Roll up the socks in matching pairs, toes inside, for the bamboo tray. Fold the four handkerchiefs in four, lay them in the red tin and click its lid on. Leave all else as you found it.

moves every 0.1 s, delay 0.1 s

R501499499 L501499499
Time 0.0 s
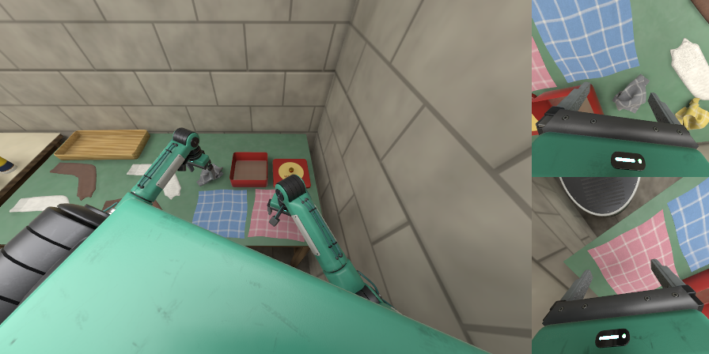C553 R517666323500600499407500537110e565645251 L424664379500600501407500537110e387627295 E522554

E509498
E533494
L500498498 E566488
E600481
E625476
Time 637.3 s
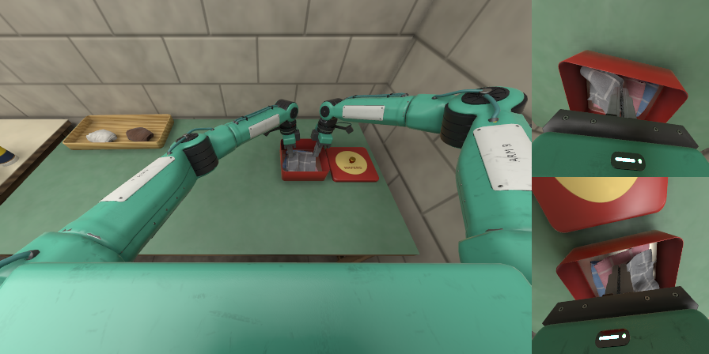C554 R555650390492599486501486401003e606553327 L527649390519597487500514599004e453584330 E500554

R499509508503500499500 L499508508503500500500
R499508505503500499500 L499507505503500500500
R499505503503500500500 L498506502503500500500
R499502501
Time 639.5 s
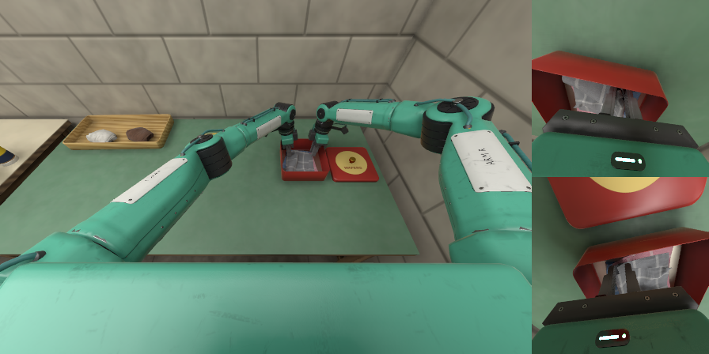C554 R554656398491599491501491400018e600559329 L526655399520598491499509600018e462584328 E500554

R499498504 L499498503
R500499503500500500509 L498498503500500500509
R499499503 L499498502
R499499503500500499509 L498498501501500500509
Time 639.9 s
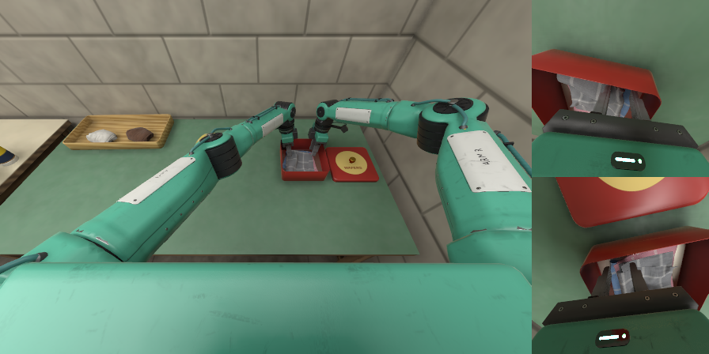C554 R554656400491599491501491400035e599560330 L526655401520598491499509600036e469581327 E500554

R499498503 Le515494495
R500498502 L496498497
R499497502 L497496497
R499494503501500500500 L497493498501500500500e500498501
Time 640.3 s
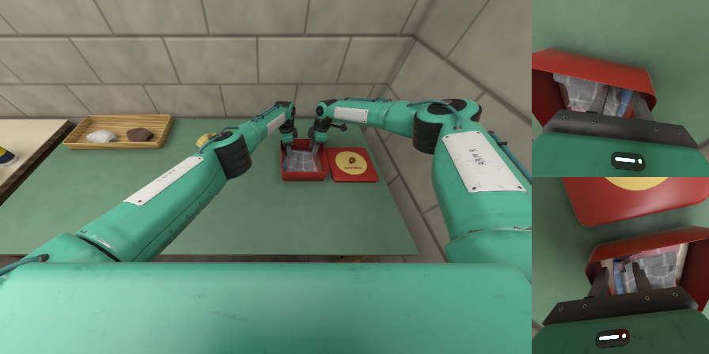C554 R554656402492599491501491400044e597561330 L526655402520598492499509600044e476578325 E500554

R499490503502500500500 L497489500e491499503
R499487503502500500500e498494501 L497487500502500500500e486500506
R499485502502500500500e499492501 L497485500502500500500e483499506
R499483501502500500500e500491500 L497483498502500500500e480499506
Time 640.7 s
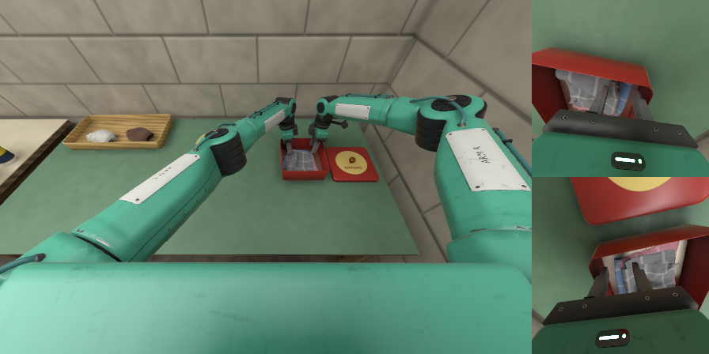C554 R554653403492599493501493400044e597559330 L526652404519598493499507600044e472577326 E500554

R499483498502500500500 L495482495502500500500e474502508
R500479496502500500500 L494479493502500500500
R500476493502500500500 L490476490502500500500
R500474491502500500500 L488473487502500499500
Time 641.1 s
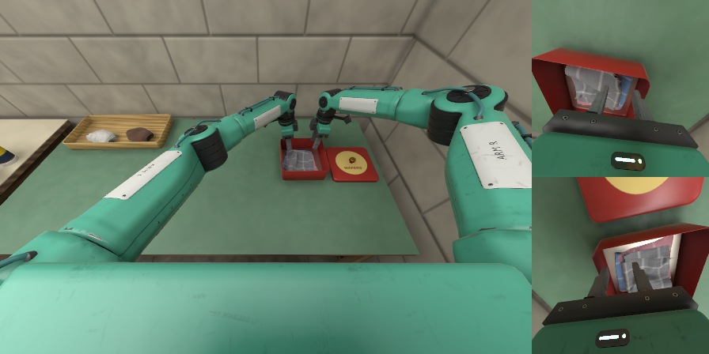C554 R554645403491600496501496400044e600553329 L525644403519598497499504600044e460578330 E500554

R500473490502500500500 L486474486502500499500
R499475490502500500500e509485495 L486476487502500500500
R500480492502500500500e506486496 L489480489
R500485493 L492485491
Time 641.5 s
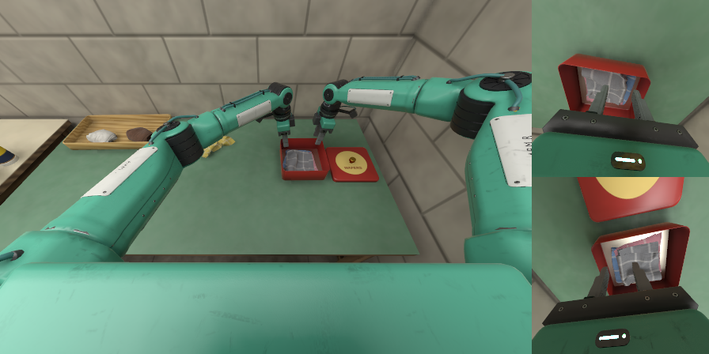C554 R555634400491600499501500400044e607546327 L520633398519598500499500600044e443577333 E500554

R500491496 L495491495500500499500
hold
L499499499500500500500
hold
